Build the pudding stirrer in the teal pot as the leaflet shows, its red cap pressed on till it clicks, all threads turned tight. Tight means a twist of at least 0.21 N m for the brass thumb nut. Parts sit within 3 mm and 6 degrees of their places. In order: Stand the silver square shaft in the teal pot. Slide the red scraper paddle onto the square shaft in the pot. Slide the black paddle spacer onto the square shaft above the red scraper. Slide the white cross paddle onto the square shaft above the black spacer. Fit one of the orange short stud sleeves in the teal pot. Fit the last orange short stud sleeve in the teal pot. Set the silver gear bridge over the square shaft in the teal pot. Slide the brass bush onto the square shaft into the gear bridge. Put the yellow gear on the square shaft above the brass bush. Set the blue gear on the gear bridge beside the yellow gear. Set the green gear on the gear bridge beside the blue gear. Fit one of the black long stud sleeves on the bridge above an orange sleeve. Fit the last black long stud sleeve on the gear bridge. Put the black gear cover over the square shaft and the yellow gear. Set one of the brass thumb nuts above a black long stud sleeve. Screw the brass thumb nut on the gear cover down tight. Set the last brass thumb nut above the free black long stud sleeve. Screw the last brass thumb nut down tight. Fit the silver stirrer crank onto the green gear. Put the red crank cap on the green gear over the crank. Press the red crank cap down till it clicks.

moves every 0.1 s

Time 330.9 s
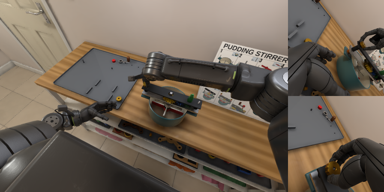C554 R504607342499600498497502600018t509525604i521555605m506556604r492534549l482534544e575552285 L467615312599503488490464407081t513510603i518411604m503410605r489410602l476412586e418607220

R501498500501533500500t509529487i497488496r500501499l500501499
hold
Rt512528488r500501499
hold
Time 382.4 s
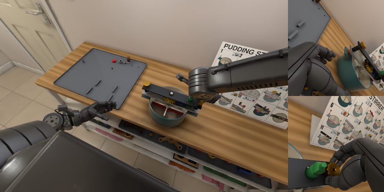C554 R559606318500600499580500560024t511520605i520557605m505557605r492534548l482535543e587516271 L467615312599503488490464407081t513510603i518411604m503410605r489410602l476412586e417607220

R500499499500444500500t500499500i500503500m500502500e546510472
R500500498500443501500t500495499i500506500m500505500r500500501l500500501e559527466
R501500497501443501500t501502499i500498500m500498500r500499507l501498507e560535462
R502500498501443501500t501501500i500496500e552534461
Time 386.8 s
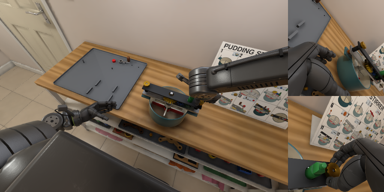C554 R559606318500600499580500560025t510520604i520557605m506557605r492533551l482533546e586515271 L467615312599503488490464407081t513510603i518411604m503410605r489410602l476412586e417607220

R500500498500444500500t501495500i500506500m500505500r500500501l500500501e550514472
R500500498500443500500t502494500m500506500r500500502e559528467
R501499499501443500500t503503500i500498500m500497500r499500505l500500504e557531463
R501499499501443501500i500493500m500496500e550531462
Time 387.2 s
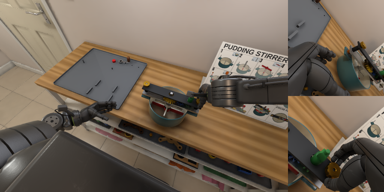C554 R558606318501600499524501597029t512518604i520560605m506559605r492533554l482533549e604522261 L467615312599503488490464407081t513510603i518411604m503410605r489410602l476412586e417607220

R501499499501446501500i500491500m500495500e538524465
R500499499501461501500t500504500i500496500m500495500e524517476
R500499499501479501500t500499500i500501500e514513486
Rt500509498i499496499m499497499r500501499l500500499
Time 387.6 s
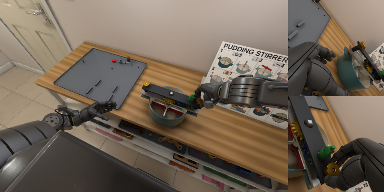C554 R558606318500600500482500598023t514520604i520556605m506555606r491533556l482533550e614528252 L467615312599503488490464407081t513510603i518411604m503410605r489410602l476412586e417607220

R500500499500503500500t500519494i499491497m499493496r500500497l501500498
R500500499500520500500t500518495
R500500499500539500500t500519494i499491497m500492496r500500498l501500498
R501499499500552500500m500492497r500500498l501500498e480502528
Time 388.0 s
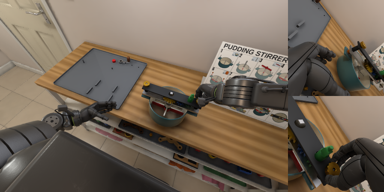C554 R558606318500600499509501600020t513523604i520554605m505555605r492533553l483533548e614531254 L467615312599503488490464407081t513510603i518411604m503410605r489410602l476412586e417607220

R501499499501556500500t502520494m500491497r500500498e469494535
R501499499501557499500t502522492i498490497m500490496r500500498l500500498e458480538
R500499499500557499500t503525490i498488496m499488495r500500498l500500498e447470538
R501499499500558499500t503526490r500500498e438464535
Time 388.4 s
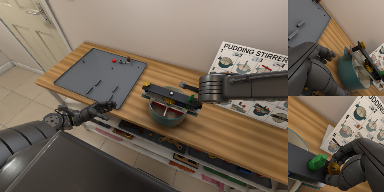C554 R558606318499600499576501566019t513523604i520554605m505555605r492533550l482533545e596523269 L467615312599503488490464407081t513510603i518411604m503410605r489410602l476412586e417607220

R501499499500555499500r500500498l500500498e438466528
R501499498501539499500r500501498l500501498e455476517
hold
Rt503522492i498490497m500489496r500501499
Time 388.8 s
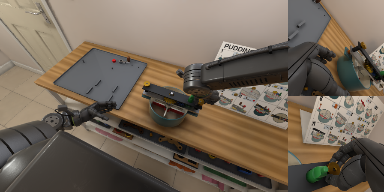C554 R559606318500600500593500537019t513523604i520554605m504555605r492534548l482534543e585517273 L467615311599503488490464407081t513510603i518411604m503410605r489410602l476412586e418607219

R501499498500501500500t502517495i498492498m500491497r500501499l500501499
Rt502519493i498491497m500491496
Rt501522492i498489496m500490495r500501499
Rt501518494i499491497m500492496
R501499498500499500500t500506498i500497499m500497499
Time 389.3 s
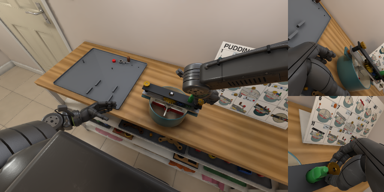C554 R558606318500600500593500536020t513523604i520554605m505555605r492535547l482535543e584517273 L467615311599503488490464407081t513510603i518411604m503410605r489410602l476412586e417607219

R501499498500495500500t500499500i500501500m500500501r500499501
R501500499500479500500t500499500i500501500m500501500
R501500499500462500500t500498500i500502500m500502500
R501500499500449501500t500498500i500503500m500503500
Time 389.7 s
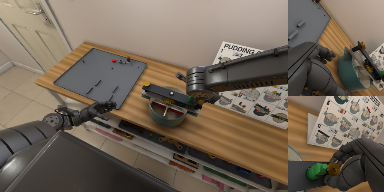C554 R559606318501600500584500554024t514520604i520556605m505557605r492534548l482535543e587516271 L467615312599503488490464407081t513510603i518411604m503410605r489410602l476412586e417607220

R500499498500444501500t499495500i500506500m500506500r500500501l500500501e546510472
R500499498500443501500r500500502l500499503e558525466
R500499498500443500500t499503500i500497500m501496500r500500507l501498507e559534463
R501500499501443500500i500496500m501495500e552533461
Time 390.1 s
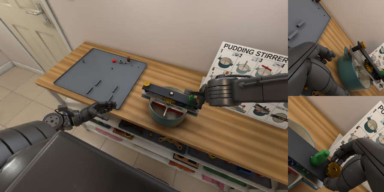C554 R558606318501600498525501597028t513518604i520559605m505559605r492534553l482533548e608524258 L467615312599503488490464407081t513510603i518411604m503410605r489410602l476412586e417607220

R501499499501445501500t500505500i500496500m500495500e538524465
R500499499502460501500t500504500i500496500m500495500e525517475
R500498499502478501500i500496500m499500500
R499499499501493501500i499498500m500498499
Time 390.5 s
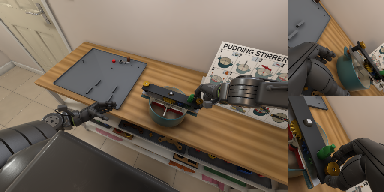C554 R558606318501600500482500598023t513521604i521556605m505556606r492534555l482533550e614528252 L467615312599503488490464407081t513510603i518411604m503410605r489410602l476412586e417607220

R499499499500503500500t501514496i498494498m500492497r500500499l500500499
R500499499500520500500t501520494i498491497m500489496r500500497l500500498
R500499499500538500500
R500499499500551500500t502520494i499490497m500489496r500500498l501500498e480504528
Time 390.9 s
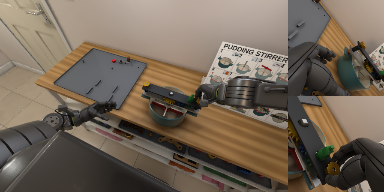C554 R558607318500600499501501600020t513523604i520555605m505555605r492534553l482533548e613530254 L467615312599503488490464407081t513510603i518411604m503410605r489410602l476412586e417607220

R500499499500557500500t502521493i499489497m500488496r500500498l501500498e472497534
R500499499501558499500t502524492i498488497m499487495r500500498e458484539
R500499499500558499500t503527490i497487496m499486494r499500498l500500498e447471538
R500499499500557499500t504528488m499486493r499500498l500500498e438463535
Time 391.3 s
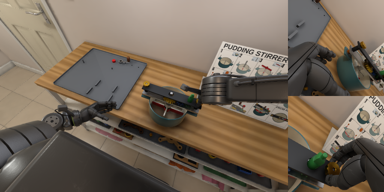C554 R558606318499600499563501577019t512523604i520555605m505555605r492534550l483533546e601526266 L467615312599503488490464407081t513510603i518411604m503410605r489410602l476412586e417607220

R500499499500554499500t503521493i498490497m500489496e437465528
R501499499501538499500t501507498i500496499m500496499r501500500l500500501
R501499499500516499500t500499500i501500500m501500500r501500501e477488507
R501499499500487500500t500498500i500501500m500501500
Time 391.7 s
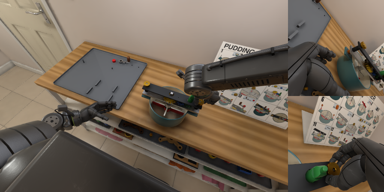C554 R559606318500600500592500539022t512522604i521555605m505556606r492534550l482533546e586517273 L467615312599503488490464407081t513510603i518411604m503410605r489410602l476412586e417607220

R501499499500464500500t501498500i500502500m500502500
R500500498500449500500t501498500i500503500m500502500
R500500498500444500500t500496500i500506500m500506500r500500501e546509472
R500499498500443500500t500495500i499506500r499500503l500500501e557525467
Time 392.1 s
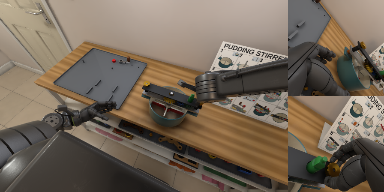C554 R558606318500600499562500578029t513518604i521559605m505559606r492534551l482533546e594516267 L467615312599503488490464407081t513510603i518411604m503410605r489410602l476412586e417607220

R501499498500443501500t500503500i499496500m501495500r499500505l500500504e560534462
R501499499501443501500t500506500i499494500m501494500e552533461
R501499499501445501500i500494500m500494499e538524465
R501499499501460500500t500505500i500495500m500495499e524517476
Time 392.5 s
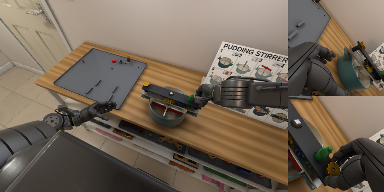C554 R558607318500600499500501600024t513520605i520556606m505556606r492534555l482533550e611526255 L467615312599503488490464407081t513510603i518411604m503410605r489410602l476412586e417607220

R500499499501478500500t500506499i500497499
Rt501517495i499491497m500492497r500500498l500500498
R499500499501503501500t502521493i498489496m499490496
R499499499500520501500r500500497l501500498
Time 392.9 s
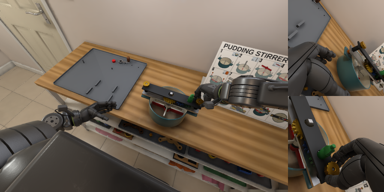C554 R558607318501600500482500598020t513522604i520555605m505554605r492534554l482533548e614529252 L467615312599503488490464407081t513510603i518411604m503410605r489410602l476412586e417607220

R499499499500539500500t502522492i498488496m500490495l501501498
R499499499500551500500t502520493i498489497m500491496r500500498e479504529
R500499499501557500500t503523491i498487496m500489495r500500498l500500498e470496535
R499499499501558499500t504526490i498486495m500488495r500500498l500500498e458482539
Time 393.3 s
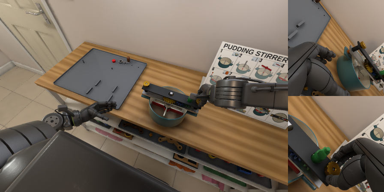C554 R558607318499600499533501594019t512523604i520555605m505554605r492534551l482534546e609530259 L467615312599503488490464407081t513510603i518411604m503410605r489410602l476412586e417607220

R500499499500558499500t504527489m500487494r500500498e446470539
R500499499500558499500i498486495r500500498l500501498e437464536
R500499499500555499500t504521493i498489497m499490496l500500499e437466529
R500498499500538499500t501507498i499496499m500497499r500500501
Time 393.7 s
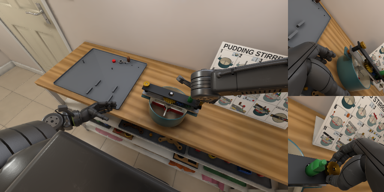C554 R558607318499600500585501553019t511523604i520555605m505554605r492534549l482534544e591520271 L467615312599503488490464407081t513510603i518411604m503410605r489410602l476412586e417607220

R500498499500516499500t500499500i500501500m500501500l500500501e477488507
R501499500500487499500t500499500i500501500m500501500l500500501
R501499499500464500500t501498500i500502500m500501500
R501499499500450500500t501498500i500502500m500502500
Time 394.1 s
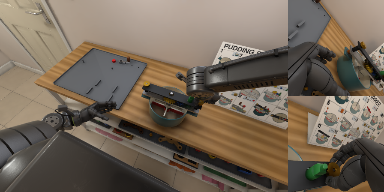C554 R559606318500600500584500554024t511520604i520557605m505556605r492534550l482534545e587516271 L467615312599503488490464407081t513510603i518411604m503410605r489410602l476412586e417607220

R500500498500445501500t501496500i500505500m500506500r500500501l500500501e546509472
R500499498500443501500t501495500i500506500m500507499r500500502l501499502e557525466
R500500498500443501500t501504500i500496500m500496500r500500505l501499505e559534462
R501499499501443500500i500494500m500495500e552534461
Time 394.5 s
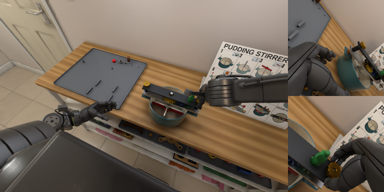C554 R558606318500600498532502595031t512517604i520561606m505561605r492534553l482533548e604522261 L467615312599503488490464407081t513510603i518411604m503410605r489410602l476412586e417607220

R501499499502446500500i500494500
R501499499502461500500t500504500i500495500m500499500e524516476
R500499499501479501500t501509498i499494498m500495498r500500499l500500499
Rt502520493i498489496m500490496r500500497l500500498e507509494
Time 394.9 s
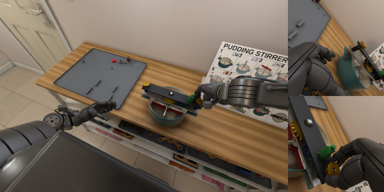C554 R558606318501600500482500598022t513522604i520555606m505556605r492534555l482533550e614528252 L467615312599503488490464407081t513510603i518411604m503410605r489410602l476412586e417607220

R501500500500503501500t502524491i498488495m499488495
R501500499500521500500t501519494i499491497m499492497r500500498l501500498
R501499499500539500500t501520493i499490497m500491497r500500498l501500498e491507517
R501499500500552500500t501523491i498489496m500490496r500500498e479501529
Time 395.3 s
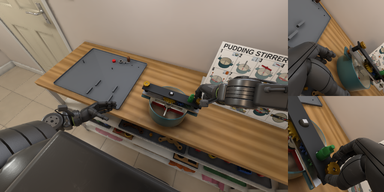C554 R558607318500600499509501600019t514523604i521554605m505555605r492534552l483533547e612531256 L467615312599503488490464407081t513510603i518411604m503410605r489410602l476412586e417607220

R501499499500556500500t501524491i498488496m500489496r500500498l500500498e469494535
R500499499500557500500t501526489i497487495m499487494r500500498l500500498e458481538
R501499499500558499500m499488495r500500498e447471538
R501499499500558499500r500500498l500501498e438464535
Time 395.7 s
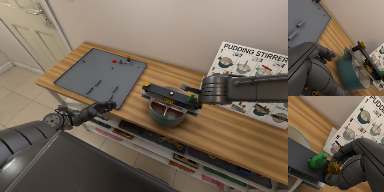C554 R558607318499600499563501578019t513523604i519554605m505555605r492534550l483533545e601526266 L467615312599503488490464407081t513510603i518411604m503410605r489410602l476412586e417607220

R501499498500555499500r500501498e438467528
R501499498501539499500
Re476489508
hold
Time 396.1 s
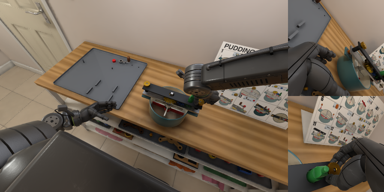C554 R559606318500600500593500537019t513524604i519554605m504555605r492534548l482534544e585517273 L467615311599503488490464407081t513510603i518411604m503410605r489410602l476412586e418606219

Rr499501499l500501499
hold
Rt501520493i499490497m500491496
R501499497500499500500t500507498i500497499m500497499r501500500l500499501
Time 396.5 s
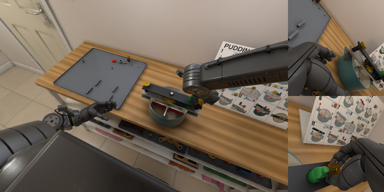C554 R558606318500600500593500536019t513523604i519554605m504555605r491535547l482535543e584517273 L467615311599503488490464407081t513510603i518411604m503410605r489410602l476412586e417606219

R501499497500495500500t500499500i500501500m500501500r501499501
R501499498500479500500t500499500m500501500
R501499498500461500500t500499500i499501500m500502500
R501499498500448500500t499499500i500502500m500502500
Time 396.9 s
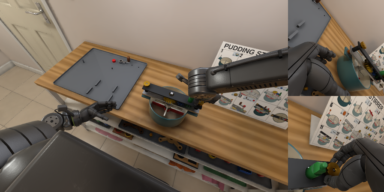C554 R559606318501600500580500560025t514520604i519556605m504557605r492534548l482534544e587516271 L467615311599503488490464407081t513510603i518411604m503410605r489410602l476412586e417606219

R500500498500443501500t499495500i500506500m500506500r500500501l500500501e547510472
R500500498500442501500t499494500i500506500r499500503e560527466
R500500498500442501500t499503500i501497500m501497500r499499507l501499506e563538461
R501499499501442500500i501496500m501494500e553533460
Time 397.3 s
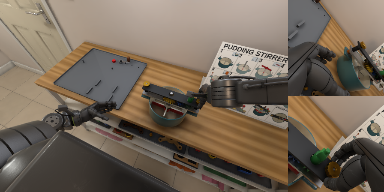C554 R558607318500600498526502597029t512518604i520559605m505559605r491533553l482533548e604522261 L467615312599503488490464407081t513510603i518411604m503410605r489410602l476412586e417607220

R500498499502444500500i500496500m501496500r500500504e538524465
R500498499502459500500t500504500i500496500m500496500
R499498499502477501500t500504500i500496500m500496500
R499499499501492501500i500498499m500498499
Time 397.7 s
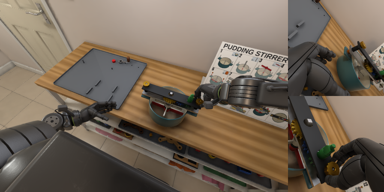C554 R558607318500600500482500598022t512521605i520557606m505556605r492534556l482532550e613527252 L467615312599503488490464407081t513510603i518411604m503410605r489410602l476412586e417607220

R499499499500502501500t501515496i499493498m500494497r500500498l500501499
R499499498500520500500t503525490i498488496m499489495l500500498
R499499499500538500500t503528489i498486496m499488495r500500497
R499499499500551500500t504527489i498484495m499486495l501500498e480505528
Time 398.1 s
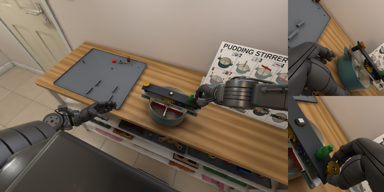C554 R558607318500600499509501600019t511524604i520556605m505555604r492534553l482533548e613529254 L467615312599503488490464407081t513510603i518411604m503410605r489410602l476412586e417607220

R499499500501556500500r500500498l501500498e469495535
R499499499501558499500t506527489r500500498e456481539
R499499499500558499500r500500498l500500498e445469538
R500499499500558499500e436464535
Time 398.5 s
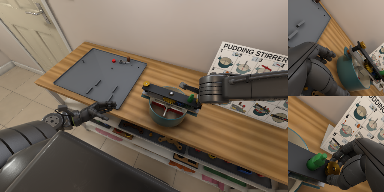C554 R558607318499600499569501572018t510524604i521555605m504553605r492534551l483533546e600524266 L467615312599503488490464407081t513510603i518411604m503410605r489410602l476412586e417607220

R500499499500555498500t505521492i497489496m500491496r500500498e436467528
R500498499501538498500t501507498i499496499m500497499r500501500l500500501e453478518
R500499499501516499500t500499500i500501500m500501500r500500501
R501499499500487500500t500499500i501501500m500501500
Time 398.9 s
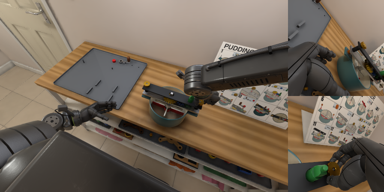C554 R559607318500600500590500543022t510522604i521557605m504555605r492534551l482533546e585516272 L467615312599503488490464407081t513510603i518411604m503410605r489410602l476412586e417607220

R501499499500464500500t501499500i500502500m500501500e522497486
R501499499500450500500t501498500i500502500m500502500e536502478
R500499499500444500500t500495500i500505500m500506500r500500501e550514472
R500500498500443500500t501493500i500505500m501508500r500500502l500500501e559528466
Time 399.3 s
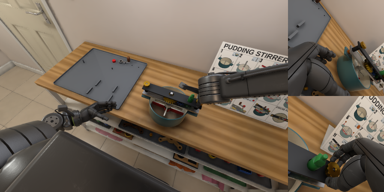C554 R558607318500600499548501588032t511517604i521562605m504561605r492533552l482533547e599519264 L467615312599503488490464407081t513510603i518411604m503410605r489410602l476412586e417607220

R500499499501443500500t502503500i499496500m502497500r500500504l500500504e559535462
R501499499501443501500t502506500i499495500m501496500e551533461
R501499499501446501500i499495500m500495500e538523465
R501499499501461501500t501505500i500495500m500499500e523514476
